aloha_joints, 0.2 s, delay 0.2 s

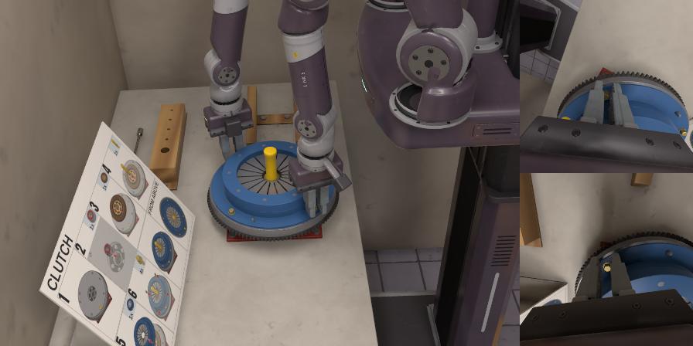R joints -18 49 38 80 -1 13 -90, 417 -75 86, 0 0 -100, -95 -32 0, 18. L joints -23 17 83 88 -5 -7 -43, 242 109 84, 0 -1 -100, 95 32 -1, 14. Torso joints 867. Base. Camera 298 1097 1023, 4 -76 -65, -100 0 -6
[-0.408, 0.296, 1.444, 1.528, -0.085, -0.128, -0.749, 0.15, -0.311, 0.857, 0.667, 1.396, -0.012, 0.226, -1.573, 0.19, 0.867, 0.000, 0.000, 0.000]

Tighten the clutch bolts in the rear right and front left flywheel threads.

[-0.441, 0.353, 1.365, 1.600, -0.054, -0.184, 0.037, 0.25, -0.320, 0.874, 0.648, 1.382, -0.018, 0.240, -2.341, 0.27, 0.867, 0.000, 0.000, 0.000]
